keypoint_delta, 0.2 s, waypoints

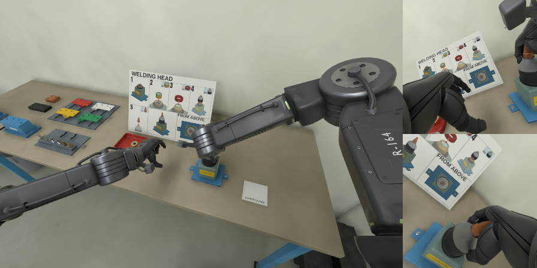R 36 483 373, 0 100 0, 35 0 94, 33, tips -4 18 102, 21 65 105, 4 62 104, -8 36 47, -18 35 43. L -138 462 353, 34 91 24, -6 28 -96, 39, tips 13 -4 104, 13 -75 105, 6 -36 62, -8 -34 56, -18 -33 50. Base. Head -6 45. Camera 605, 0 71 70, 100 0 0

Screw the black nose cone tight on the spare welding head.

R494499500505499513496499484t525532489i496480495m501485494r500500500l500500499 L498500500502499504501501495t500500500i500500500m500500500r500500499l500500500 B500500500
